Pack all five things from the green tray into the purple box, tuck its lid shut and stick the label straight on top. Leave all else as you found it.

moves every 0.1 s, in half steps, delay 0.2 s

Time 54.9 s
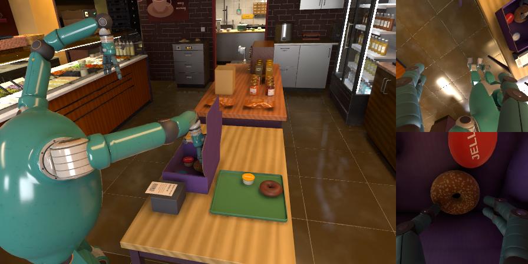C526 R498679536524597495519500598079t500451645i512547646m488547646e464606468 L392573571501600501563500422126t500575645i512426647m488426647e323542556

R493500494
R494500496500502500500t500497500
R493500494
R493502494500502500500
R494512496
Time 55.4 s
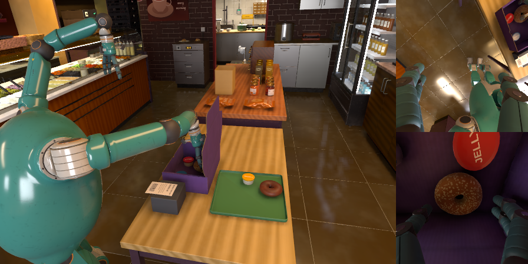C526 R496679534524597495521500598109t500436645i512563646m488563646e466605466 L392573571501600501563500422126t500575645i512426647m488426647e323542556

R494522496
R495528498
R497526499
R500516500
R500506500
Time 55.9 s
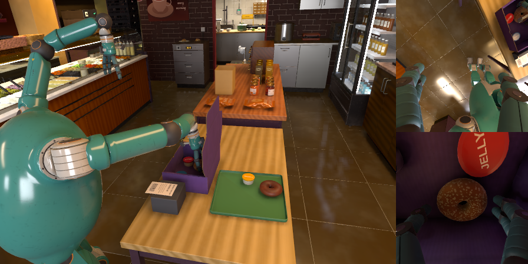C526 R495683533524597495521500598110t500436645i512563646m488563646e466608466 L392573571501600501563500422126t500575645i512426647m488426647e323542556

hold
hold
R502500506t500506500i500495500m500495500
R507500510t500505501i500497501m500497501
R506500515t500508501i500495501m500495501
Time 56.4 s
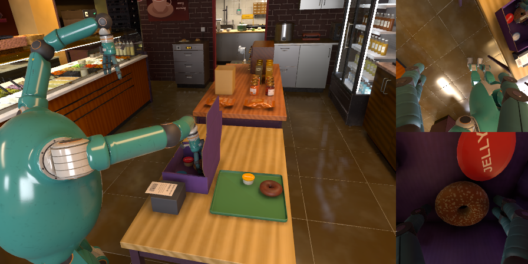C526 R495685534524597495521500598105t500438645i512560646m488560646e465609466 L392573571501600501563500422126t500575645i512426647m488426647e323542556

R506498515t500499500i500499500m500499500
R506498513t500502500i500497500m500497500
R507500510t500505501i500495501m500495501
R505500507t500509501i500493501m500493501
Rt500508500i500493500m500493500
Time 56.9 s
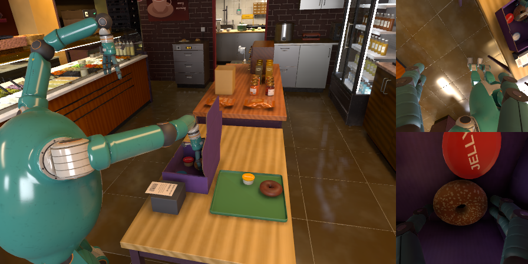C526 R497685537524597495521500598095t500443646i512555647m488556647e461610471 L392573571501600501563500422126t500575645i512426647m488426647e323542556

Rt500497499i500503499m500503499
Rt500495499i500504499m500505499
R500496500t500492499i500508499m500508499
R500480500t500490499i500510499m500510499
R499456498t500493500i500508500
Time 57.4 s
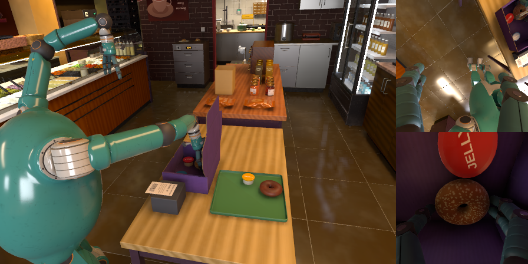C526 R497684537524597495521500598101t500440646i512558647m488558647e460610471 L392573571501600501563500422126t500575645i512426647m488426647e323542556

R494428487i500504500m500504500
R489410474e542434456
R484404459501500502500e547428443
R481412445
R477442423501494502500
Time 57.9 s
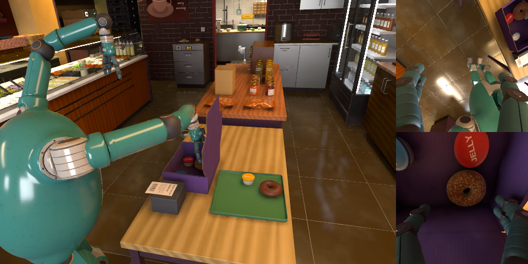C526 R495665533524597495521499598115t500433646i512566646m488565646e469597462 L392573571501600501563500422126t500575645i512426647m488426647e323541556

R476474404502490504500
R474498389500490504500
R474504389500490504500e535484389
R472506390502488504500e526484389
R472508390502488506500e517486388
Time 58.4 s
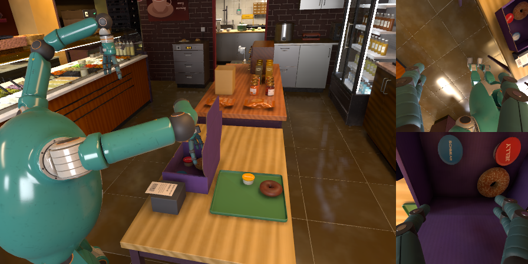C526 R489657507523597499514498599115t500433646i512566646m488565646e482588435 L392573571501600501563500422126t500575645i512426647m488426647e323542556

R472508390502488506500
R474506389500488504500
R474506389500488504500
R476506388502488504500
R485506389501488502500
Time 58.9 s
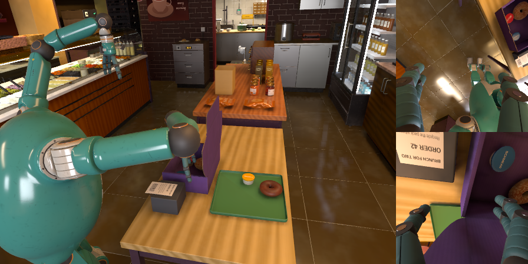C526 R481659475519598504501496600115t500433646i512566646m488565646e483585404 L392573571501600501563500422126t500575645i512426647m488426647e323542556

R499508392501488502500
R525510397502488499500
R552512408501490497500
R577512427500492496500
R596514450501492493500
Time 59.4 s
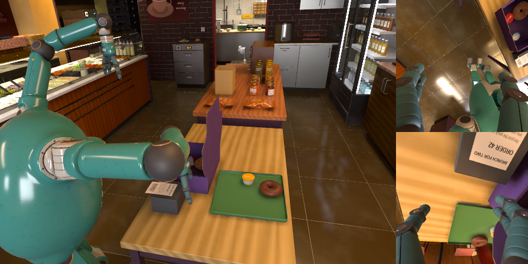C526 R485661450520598507491494599115t500433646i512566646m488565646e472582374 L392573571501600501563500422126t500575645i512426647m488426647e323542556

R605514472500492491500
R610512492500494489500
R607512515502496488500e524508535
R604512533503496488500e531512547
R598508551503496486500
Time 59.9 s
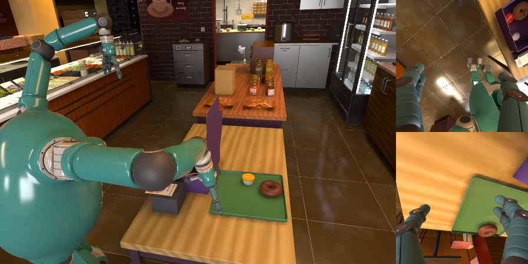C526 R512665444526596510485494599115t500433646i512566646m488565646e471583373 L392573571501600501563500422126t500575645i512426647m488426647e323541556

R590516561502496488500
R589504570503498486500
R584508573503498486500
R583510575503498488500
R583510575503498488500
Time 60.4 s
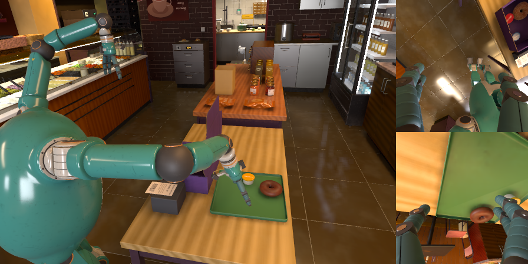C526 R537667460537592513481494598115t500433646i512566646m488565646e481590391 L392573571501600501563500422126t500575645i512426647m488426647e323542556

R579510571502498488500e517528591
R572508565502498488500
R555504552502498490500
R537504534501498493500
R519502518500500496500
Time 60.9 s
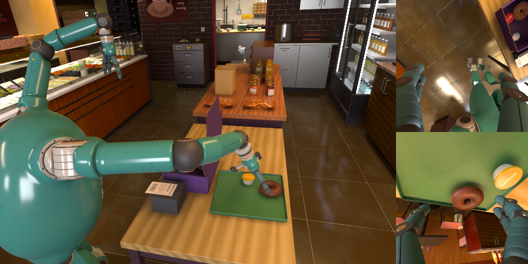C526 R557669477544588516479494597115t500433646i512566646m488565646e485598413 L392573571501600501563500422126t500575645i512426647m488426647e323541556

hold
hold
hold
R511514504
R523530508
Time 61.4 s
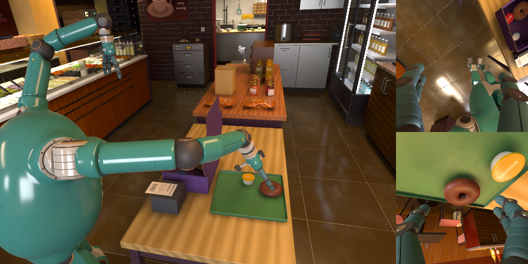C526 R560670480546587516479494597115t500433646i512566646m488565646e485600416 L392573571501600501563500422126t500575645i512426647m488426647e323541556

R531546511
R532548512
R524548509
R516540506
R512534502
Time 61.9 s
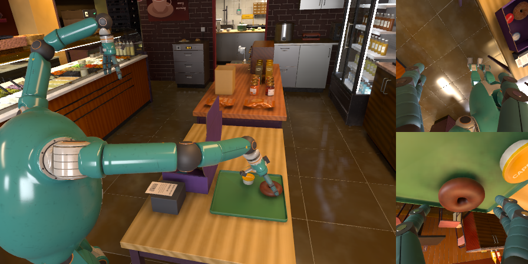C526 R566680482546588516479494597115t500433646i512566646m488565646e483610428 L392573571501600501563500422126t500575645i512426647m488426647e323542556

R508528503
R503518501
hold
R502502499
hold
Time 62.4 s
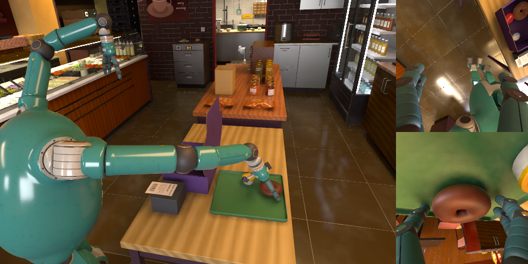C526 R568686483546587515479494597115t500433645i512566646m488565646e481615434 L392573571501600501563500422126t500575645i512426647m488426647e323541556

hold
R500504500t500505500i500495500m500495500
Rt500513500i500487500m500487500
hold
R501504502t500511500i500488500m500488500
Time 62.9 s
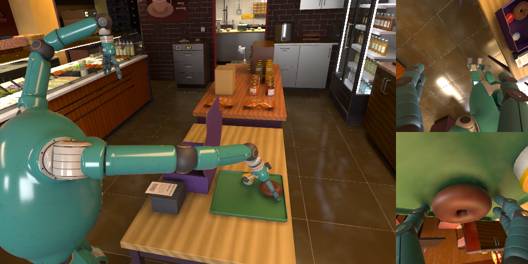C526 R568686482546587515479495598108t500436645i512560646m488560647e481615435 L392573571501600501563500422126t500575645i512426647m488426647e323541556

Rt500508500i500488500m500489500
Rt500505501i500494500m500494500
Rt500499501i500498500m500499500
Rt500504502i500496501m500497501
R500504500t500509502i500493501m500493501
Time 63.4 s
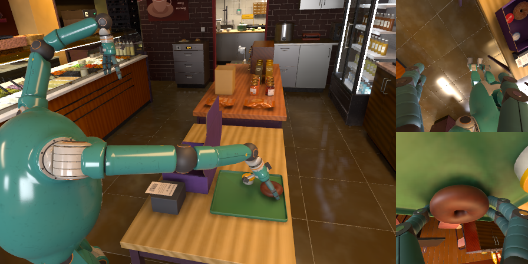C526 R568686483546587515479494598091t500442645i512550646m488550646e481615435 L392573571501600501563500422126t500575645i512426647m488426647e324542556

Rt500510502
Rt500514501i500489500m500489500
Rt500514500
Rt500514500i500489499
Ri500489500m500490499
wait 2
R494486496
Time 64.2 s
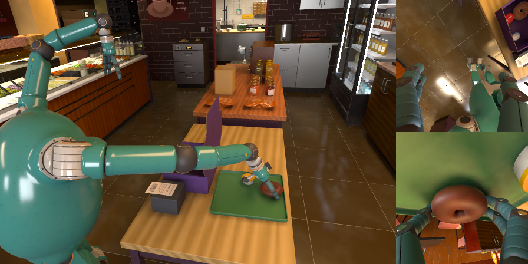C526 R568686483546587515479494597084t500445646i512546647m488546647e481615435 L392573571501600501563500422126t500575645i512426647m488426647e324542556

R485470491t500513500i500489500m500490500
R470464480t500511500i500491500m500491500
R451476471e516448412
R437488464
R427496462
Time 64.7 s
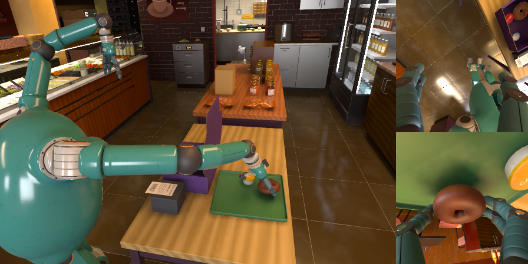C526 R560680478547587515479494598079t500448645i512544647m488543647e484607420 L392573571501600501563500422126t500575645i512426647m488426647e323542556

R422500460
R422502460
R434500468t500511500i500491499m500492499
R451500478
R473500488
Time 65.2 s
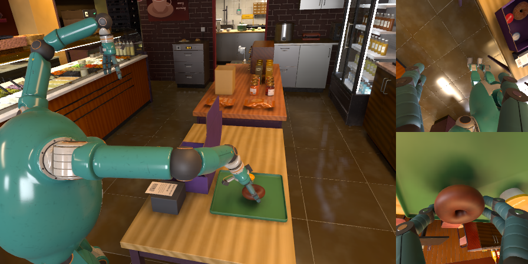C526 R543680469547587516479494598076t500449646i512542647m488542647e484598399 L392573571501600501563500422126t500575645i512426647m488426647e323542556

R489502496
Rt500507500i500495500m500495500
Rt500504500i500496500m500496500
R500500500t500502500i500497500m500498500
R493496490500500504500t500501500i500498500
R484492474498500510500
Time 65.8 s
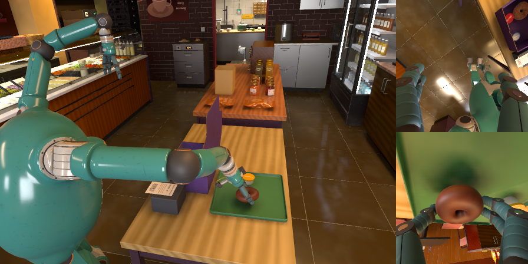C526 R539680467546587516479494597073t500451645i512541647m488540646e483598397 L392573571501600501563500422126t500575645i512426647m488426647e323542556

R474484450496500517500t500501500i500499500m500499500e489472464
R461480430496500526500e483464451
R451474421494502531500t500501500
R441472419493502534500t500501500
R429468431494502531500t500501500
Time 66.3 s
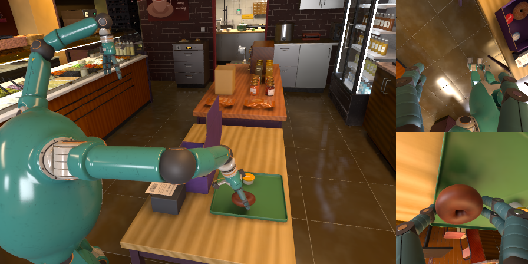C526 R529675451527596512481494598074t500450645i512541647m488540646e479591386 L392573571501600501563500422126t500575645i512426647m488426647e323542556

R418468446495504528500t500501500
R408466468496506526500t500501500
R402466490498506520500
R398468511497506514500t500501500
R399470524498508510500
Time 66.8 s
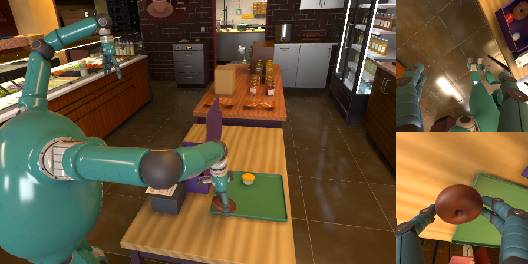C526 R505666441506599508486493599074t500449645i512541647m488540646e472584373 L392573571501600501563500422126t500575645i512426647m488426647e323542556

R403472538498510505500
R409472551499510503500e511486526
R424474570498512496500e526490550
R443476586498514490500
R469482599497516484500
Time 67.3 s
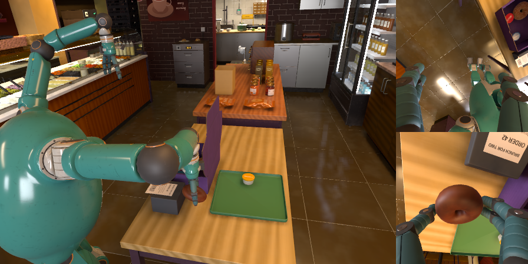C526 R482658455507600506496495600074t500449645i512541647m488540646e473580377 L392573571501600501563500422126t500575645i512426647m488426647e323541556

R492486606499516478500
R510490609500516476500
R518494608498516475500
R520494607497516473500
R522494606499516472500e498504627
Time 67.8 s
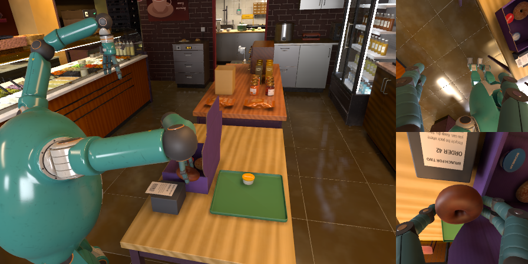C526 R482656483527596501510496599074t500449645i512541647m488540646e483583408 L392573571501600501563500422126t500575645i512426647m488426647e323541556

R524500605500514474500e489504625
R522510602500514474500
R521540578499510478500
R519574544499506487500
R515598513500502496500
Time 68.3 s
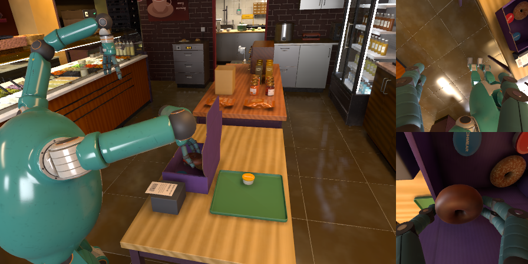C526 R489661508547588495521494598074t500449645i512541647m488540646e480587439 L392573571501600501563500422126t500575645i512426647m488426647e324542556

R513602499
R509586496e498544510
R504564498
R502542499
R499532498
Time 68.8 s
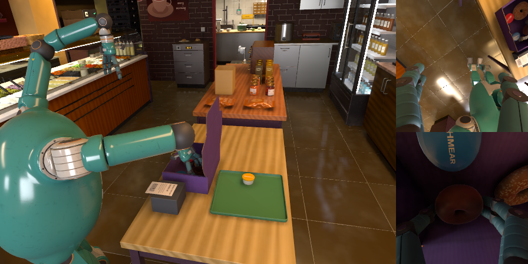C526 R491681508548587495522494597074t500449645i512541647m488540646e479600445 L392573571501600501563500422126t500575645i512426647m488426647e323542556

R499522498
hold
hold
Rt500501500
hold
Rt500499500i500501500m500501500
